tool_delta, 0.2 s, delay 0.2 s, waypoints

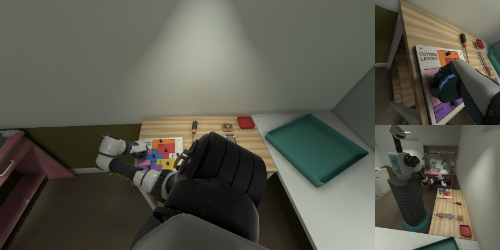R -256 716 427, 3 100 -9, 65 6 76, 11, tips 15 32 124, 24 58 126, 6 60 126, -10 42 60, -21 40 55. Base. Head -68 47. Camera 749, 0 74 68, 100 0 0

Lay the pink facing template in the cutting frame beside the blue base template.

R497497454498501481551t500475500i500528500m500526500r500500503l500499503 B500500500 E505498
